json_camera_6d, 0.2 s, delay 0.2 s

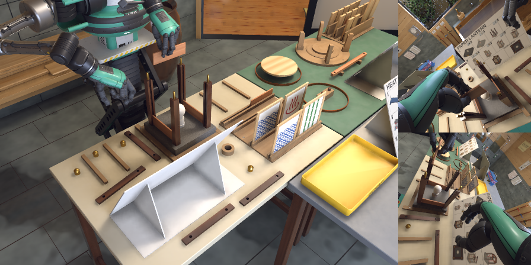R -244 -96 1080, -2 73 68, 96 -18 22, 38, tips 15 21 124, 24 73 125, 6 73 125, -10 40 66, -21 39 59. L -120 -277 1259, 0 74 67, -67 -50 55, 0, tips 15 -38 123, 24 -53 126, 6 -54 125, -10 -43 56, -22 -41 51. Base. Camera 980, 1 -74 -67
{"right": {"position": [-0.244, -0.096, 1.080], "rotation": [-0.288, -0.654, 0.700, 0.957, -0.182, 0.224], "gripper": 0.038, "thumb": [0.015, 0.021, 0.124], "index": [0.024, 0.073, 0.125], "middle": [0.006, 0.073, 0.125], "ring": [-0.010, 0.040, 0.066], "little": [-0.021, 0.039, 0.059]}, "left": {"position": [-0.120, -0.277, 1.259], "rotation": [-0.744, 0.445, -0.499, -0.668, -0.499, 0.552], "gripper": 0.000, "thumb": [0.015, -0.038, 0.123], "index": [0.024, -0.053, 0.126], "middle": [0.006, -0.054, 0.125], "ring": [-0.010, -0.043, 0.056], "little": [-0.022, -0.041, 0.051]}, "base": [0.000, 0.000, 0.000]}

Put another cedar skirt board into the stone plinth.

{"right": {"position": [-0.244, -0.096, 1.081], "rotation": [-0.288, -0.654, 0.699, 0.957, -0.182, 0.224], "gripper": 0.038, "thumb": [0.015, 0.020, 0.124], "index": [0.024, 0.073, 0.125], "middle": [0.005, 0.074, 0.125], "ring": [-0.010, 0.040, 0.066], "little": [-0.021, 0.039, 0.059]}, "left": {"position": [-0.141, -0.265, 1.267], "rotation": [-0.746, 0.439, -0.502, -0.666, -0.504, 0.549], "gripper": 0.000, "thumb": [0.017, -0.053, 0.118], "index": [0.021, -0.043, 0.121], "middle": [0.005, -0.046, 0.121], "ring": [-0.010, -0.043, 0.056], "little": [-0.021, -0.041, 0.052]}, "base": [0.000, 0.000, 0.000]}
